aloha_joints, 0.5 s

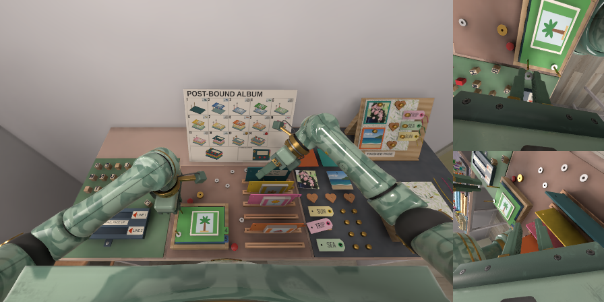R joints 31 30 -37 92 114 -105 20, 395 -113 951, -22 63 -75, 66 -46 -59, 25. L joints 22 30 -49 121 88 -138 22, 307 148 921, -1 1 -100, -100 -1 1, 14. Torso joints 445. Base. Head 0 54. Camera 107 0 1472, 58 0 -81, 0 -100 0
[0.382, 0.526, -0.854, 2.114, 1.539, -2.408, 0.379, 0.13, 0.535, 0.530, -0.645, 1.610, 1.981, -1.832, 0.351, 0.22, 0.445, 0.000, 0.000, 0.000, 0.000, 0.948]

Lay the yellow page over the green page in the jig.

[0.384, 0.527, -0.856, 2.115, 1.543, -2.411, 0.384, 0.00, 0.324, 0.612, -0.384, 1.628, 2.009, -1.778, -0.215, 0.22, 0.445, 0.000, 0.000, 0.000, 0.002, 0.947]
